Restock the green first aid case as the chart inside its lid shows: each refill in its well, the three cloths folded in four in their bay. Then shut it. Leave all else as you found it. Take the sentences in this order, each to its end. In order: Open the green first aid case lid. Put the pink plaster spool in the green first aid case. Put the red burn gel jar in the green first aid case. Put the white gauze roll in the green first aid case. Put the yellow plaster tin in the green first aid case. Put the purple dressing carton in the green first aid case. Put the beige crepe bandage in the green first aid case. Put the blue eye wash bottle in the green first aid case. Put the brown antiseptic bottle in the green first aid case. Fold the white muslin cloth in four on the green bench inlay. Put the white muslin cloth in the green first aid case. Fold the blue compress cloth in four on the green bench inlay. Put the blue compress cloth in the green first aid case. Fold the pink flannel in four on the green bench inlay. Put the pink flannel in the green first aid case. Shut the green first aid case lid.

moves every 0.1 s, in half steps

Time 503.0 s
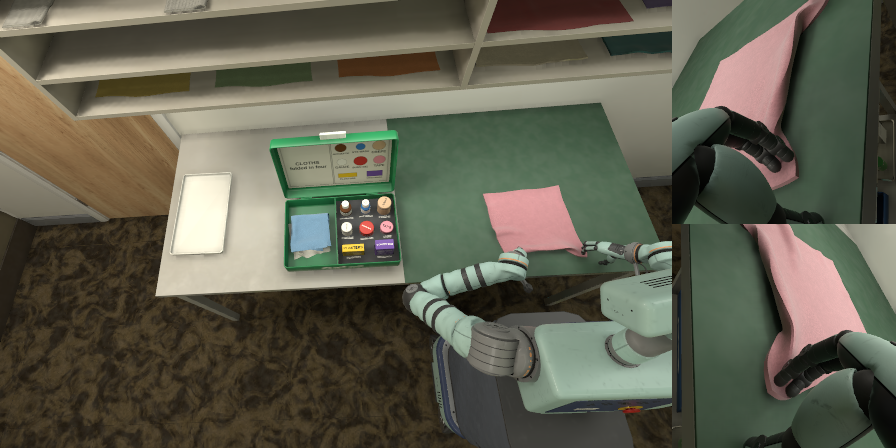C566 R697795342501600500427501568045t512511605i518568605m504568605e768743279 L629795338499600499432499426046t512489604i517431606m503429606e545775305

R501502470m500498500 L502502475i500502499m501502500
R499502472 L502502475m501503500
R501502473 L501502473i500502499m501504500
R501502473 L501502473m501505499
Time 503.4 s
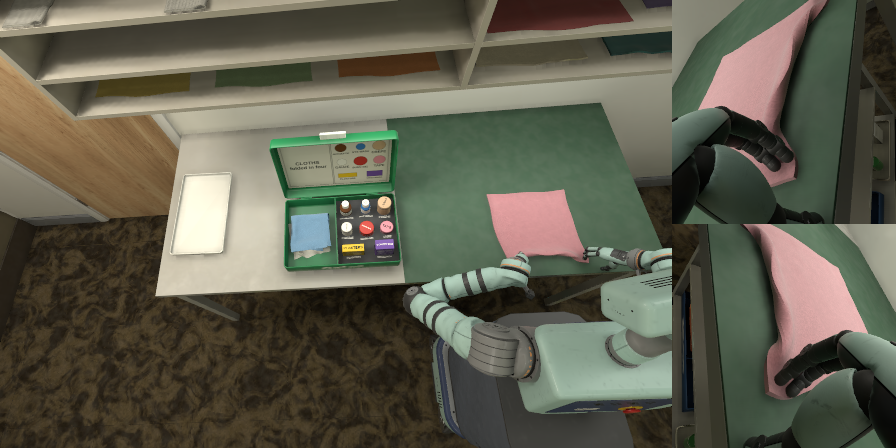C566 R697795337501600500427501569045t512511605i518569605m504568605e769741275 L629795333499600500432499426046t512489604i517432605m503428606e546777303

R501502473 L502502475i501502500
R501500473 L502502475m502506499
R500502476i501495500 L500500479m502506500
R501502483 L501500483
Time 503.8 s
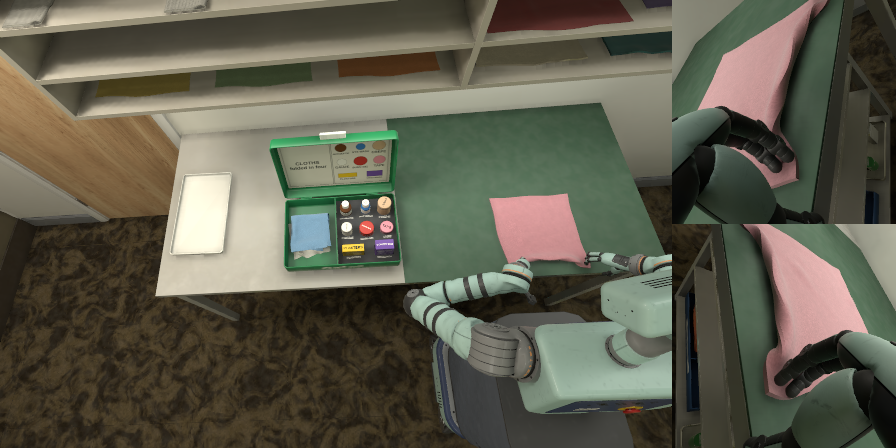C566 R697795333501600500427501569045t512511605i518569605m504568605e770739272 L630795329499600499432499426044t512489604i518433605m504432605e546778302

R501500489 Li500501500
R501502492m500498501
Lm500504500
hold
Rm500498500
R500500494t500499500i500497500 Lt501501500i500499500m500503500
